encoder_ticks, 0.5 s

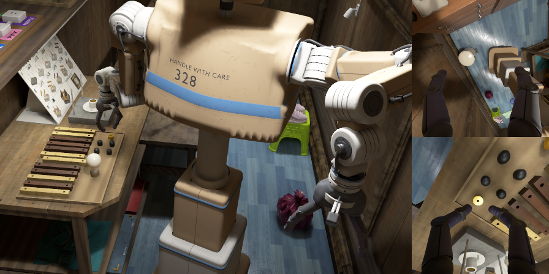R joints -10 5 134 72 -28 -82 -73, -200 -534 70, 0 -1 -100, 84 -54 1, 32, tips 0 -25 146, 0 24 146. L joints 129 45 -125 91 -83 26 -140, 400 394 467, 0 0 -100, 0 -100 0, 126, tips 0 75 146, 0 -74 147. Torso joints 735. Base. Camera 1059 369 1113, -77 -29 -57, -40 91 7
1935,2108,3567,2869,1726,1118,1222,32,0,-25,146,0,24,146,3510,2556,623,3087,1100,2346,453,126,0,75,146,0,-74,147,735,0,0,2048

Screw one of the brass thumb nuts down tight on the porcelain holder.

1932,2107,3571,2862,1728,1121,1223,33,0,-25,146,0,24,147,3510,2556,623,3088,1100,2346,454,126,0,75,146,0,-74,147,735,0,0,2048
